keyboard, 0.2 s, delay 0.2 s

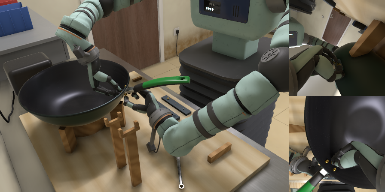R -102 392 620, 86 47 -20, -46 88 7, 0, tips 11 38 103, 18 44 105, 4 44 105. L -84 400 617, -91 -34 23, -29 12 -95, 6, tips 15 -26 91, 15 -53 92, 5 -36 62. Base. Camera 1397, -4 56 83, 100 7 0

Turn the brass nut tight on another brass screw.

-
